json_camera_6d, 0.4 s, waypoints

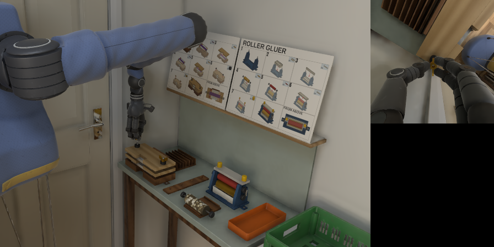R -226 54 1801, -4 93 38, -37 34 -87, 8, tips 0 -16 176, 15 13 178, -15 14 177. Base. Camera 837, 5 -94 -35
{"arm": {"position": [-0.226, 0.054, 1.801], "rotation": [0.929, 0.169, -0.329, -0.368, 0.338, -0.866], "gripper": 0.008, "thumb": [0.000, -0.016, 0.176], "index": [0.015, 0.013, 0.178], "middle": [-0.015, 0.014, 0.177]}, "base": [0.000, 0.000, 0.000]}

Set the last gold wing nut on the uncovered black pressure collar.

{"arm": {"position": [-0.223, 0.071, 1.805], "rotation": [0.929, 0.165, -0.331, -0.368, 0.348, -0.862], "gripper": 0.000, "thumb": [0.000, -0.012, 0.175], "index": [0.015, 0.010, 0.176], "middle": [-0.015, 0.011, 0.176]}, "base": [0.000, 0.000, 0.000]}
